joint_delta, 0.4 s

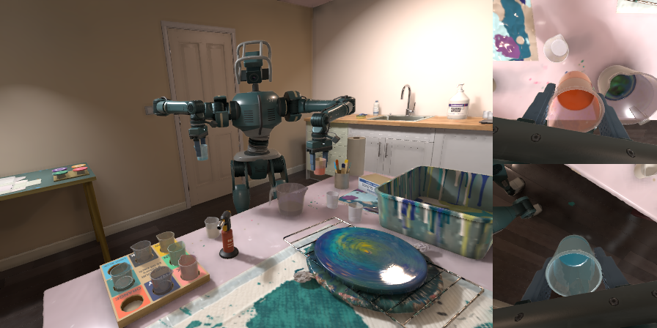R joints 125 74 -120 120 -80 89 -27, 369 -329 288, 0 0 -100, 94 -33 0, 55. L joints 90 42 -97 95 89 -83 -110, 491 196 200, 0 -1 -100, 30 -95 1, 55. Torso joints 424. Base. Camera 1558 -251 539, -96 10 -26, 13 99 -7

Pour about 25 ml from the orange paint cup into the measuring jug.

R501500500500501501499493 L496315505372509500417493
